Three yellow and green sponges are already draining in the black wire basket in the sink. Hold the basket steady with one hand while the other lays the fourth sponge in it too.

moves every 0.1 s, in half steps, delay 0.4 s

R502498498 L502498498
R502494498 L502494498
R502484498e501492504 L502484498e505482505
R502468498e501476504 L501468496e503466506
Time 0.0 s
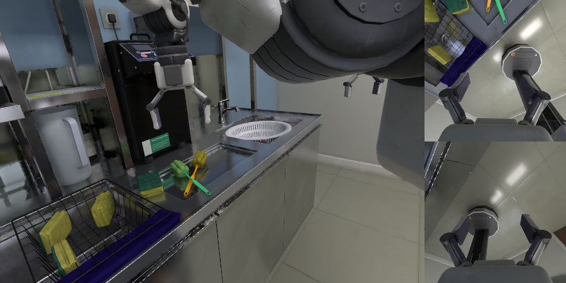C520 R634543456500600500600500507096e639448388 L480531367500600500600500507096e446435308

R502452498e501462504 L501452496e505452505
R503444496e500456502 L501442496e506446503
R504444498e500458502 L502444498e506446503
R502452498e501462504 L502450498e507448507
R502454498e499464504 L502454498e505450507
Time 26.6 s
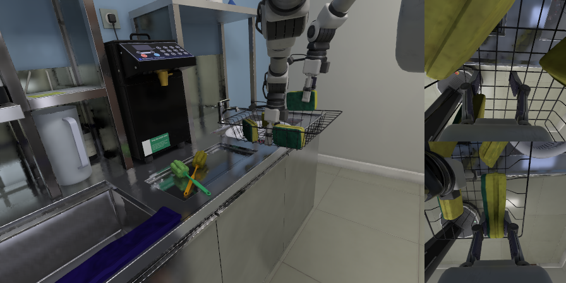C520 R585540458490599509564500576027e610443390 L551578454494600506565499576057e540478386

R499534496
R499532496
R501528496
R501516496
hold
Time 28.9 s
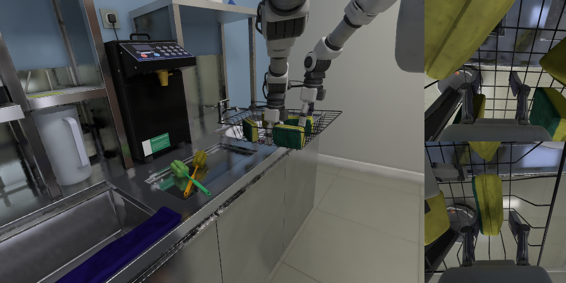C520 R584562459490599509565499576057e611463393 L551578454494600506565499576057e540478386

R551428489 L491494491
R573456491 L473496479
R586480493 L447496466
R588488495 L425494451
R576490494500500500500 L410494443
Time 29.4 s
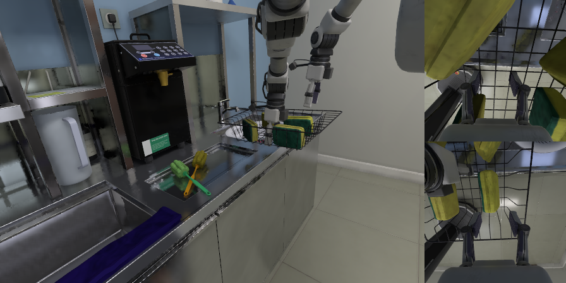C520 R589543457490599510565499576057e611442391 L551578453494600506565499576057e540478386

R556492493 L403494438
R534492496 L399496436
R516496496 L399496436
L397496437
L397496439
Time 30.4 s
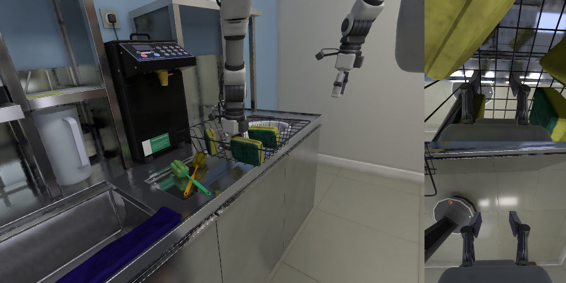C520 R612538456490599509565500576057e626430392 L512578430495600507565498576057e516453389

L399496436
L397498437
L397498439500498502500
L397498437
L397496437
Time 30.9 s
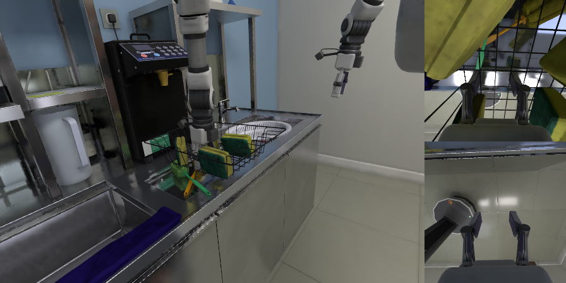C520 R612538456490599509565500576057e626430392 L484578414495600507565498576057e493449385

L397496437
L399496436
L399496436500500502500
L397496435
L395496437
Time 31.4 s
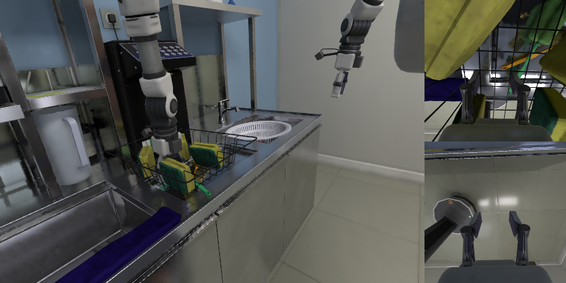C520 R611538456490599509565499576057e626431392 L458578399495600507565498576057e467448372

L397496437
L402500440
L404508444
L407516447
L407524451
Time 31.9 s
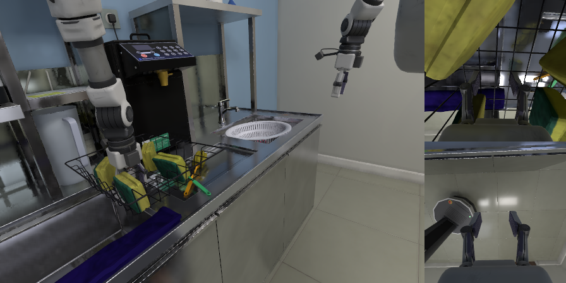C520 R611538456490599509565499576057e626431392 L433578384496600507565497576057e447450353

L416534456
L431542465
L446552475
L464560484
L475564493500500502500
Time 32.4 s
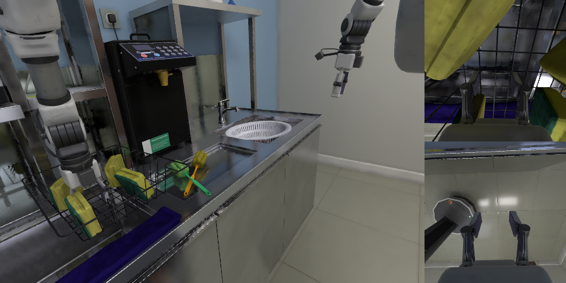C520 R612538456490599509565499576057e626431392 L412582372496600507565498576057e438458340

L481560496
L486556500
L490550501
L494542503
L498532502
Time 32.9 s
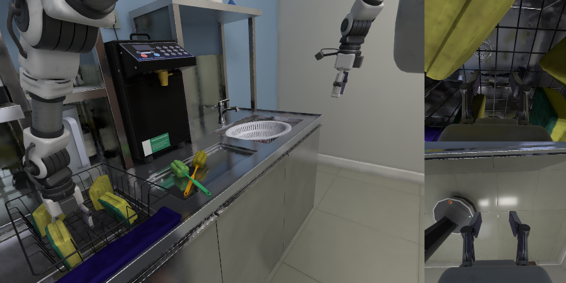C520 R611538456490599510565499576057e626431392 L399597367495600506564498577057e442477345

L498522500
L500518502
L502512500
hold
hold
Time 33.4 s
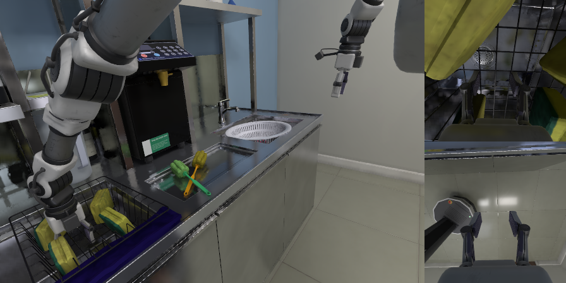C520 R611538456490599510565499576057e626431392 L396611367495600506564499576057e449497344

hold
hold
hold
hold
hold
R504500499
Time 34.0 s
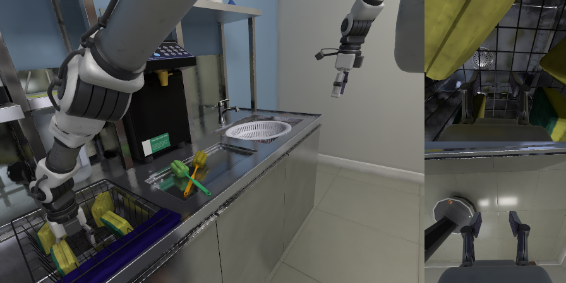C520 R612538456490599509565499576057e626431392 L395613367495600506565499576057e451505341

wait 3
L506498497500500500513
hold
L506496497
hold
L501490496
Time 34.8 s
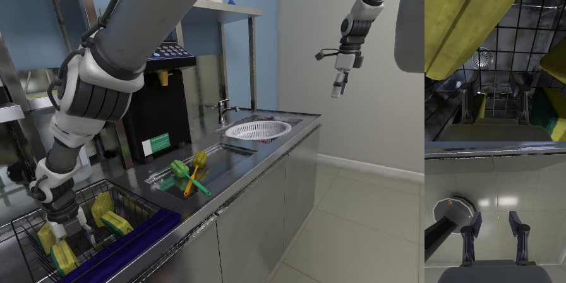C520 R612538456490599509565499576057e626431392 L395613367495600506565499576057e451505341

L503474496
L505452493
L509432493
L509416493
L513402494
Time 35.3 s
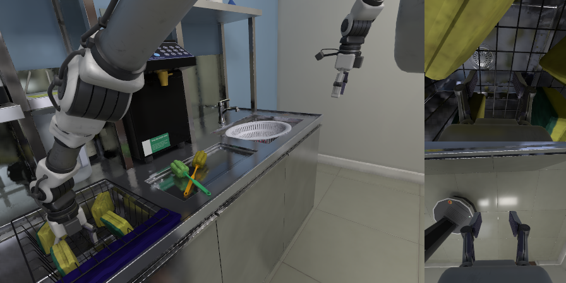C520 R612538456490599509565499576057e626431392 L395613367495600506565499576071e451505341

L524394497
L550402512
L573416531
R502498498 L582428540
L577438536
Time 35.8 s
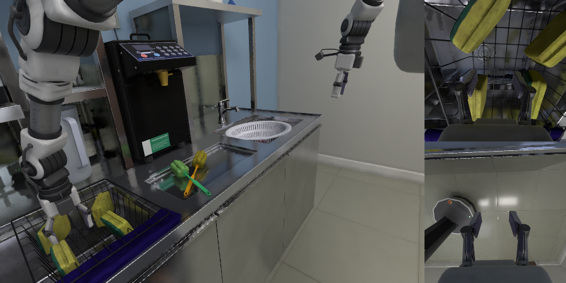C520 R612538456490599509565499576057e626431392 L397594367494600507565499576071e442478345

L562452526500500500500
L544466514
L525480505
hold
hold
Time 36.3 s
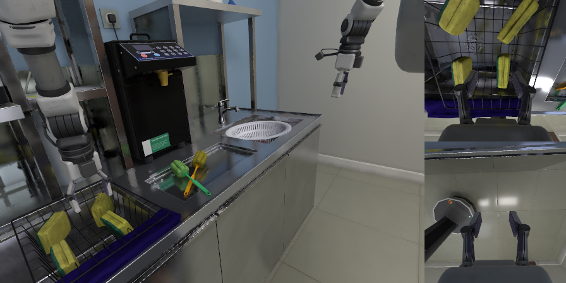C520 R612538456490599509565500576057e626431392 L412578374494600507565499576071e437454338

hold
hold
L503494496
hold
hold
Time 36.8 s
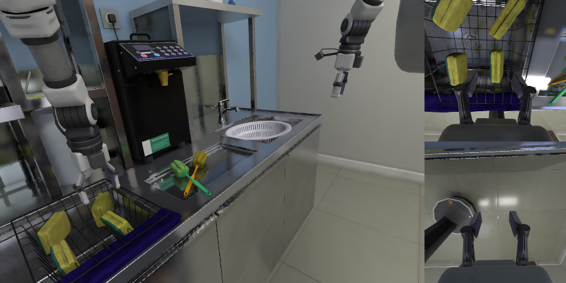C520 R611538456490599509565499576057e626431392 L417574376494600507565499576071e437450337

hold
hold
hold
hold
hold
hold
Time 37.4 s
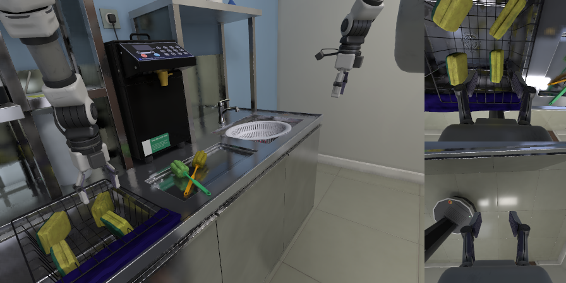C520 R612538456490599509565499576057e626431392 L417573376494600507565499576070e437450337

hold
hold
hold
hold
hold
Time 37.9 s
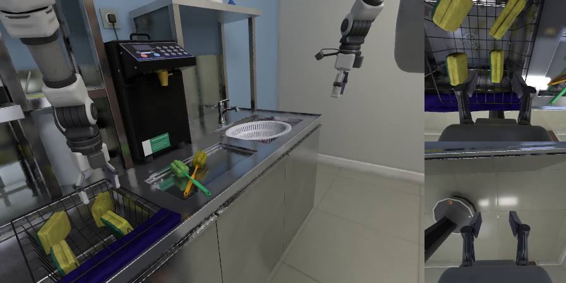C520 R612538456490599509565499576057e626431392 L417574376494600507565499576070e437450337

done
